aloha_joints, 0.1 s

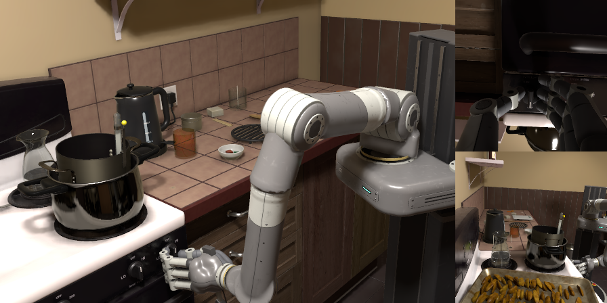R joints -30 71 -10 108 -115 84 65, 594 -92 823, 47 -87 -17, 88 48 0, 23, tips 0 -24 176, 30 22 178, 0 22 178, -30 22 177. Torso joints 784. Base. Camera 776 1063 1575, -26 -89 -37, -96 29 -5
[-0.525, 1.246, -0.175, 1.877, -2.014, 1.464, 1.130, 0.15, 0.000, -0.024, 0.176, 0.030, 0.022, 0.178, 0.000, 0.022, 0.178, -0.030, 0.022, 0.177, 0.784, 0.000, 0.000, 0.000]

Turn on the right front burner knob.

[-0.526, 1.246, -0.174, 1.878, -2.015, 1.464, 1.130, 0.12, 0.000, -0.020, 0.176, 0.030, 0.019, 0.178, 0.000, 0.019, 0.178, -0.030, 0.019, 0.178, 0.784, 0.000, 0.000, 0.000]
